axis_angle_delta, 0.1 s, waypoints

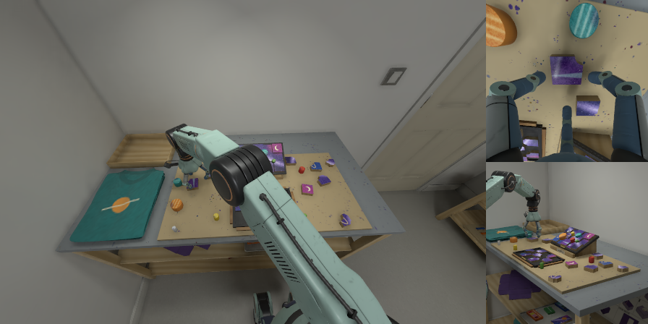R 523 402 63, 0 -1 -100, 93 -37 0, 75, tips 0 -46 146, 39 23 147, -39 23 146. Base. Camera 52 205 678, 68 -4 -74, -6 -100 0

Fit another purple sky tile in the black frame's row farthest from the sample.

position: 0.0 -0.1 -1.9; rotation: -0.68 0.17 -0.71 0.2; gripper: 7.6; thumb: 0.0 0.0 0.0; index: 0.0 0.0 0.0; middle: 0.0 0.0 0.0
base: 0.0 0.0 0.0
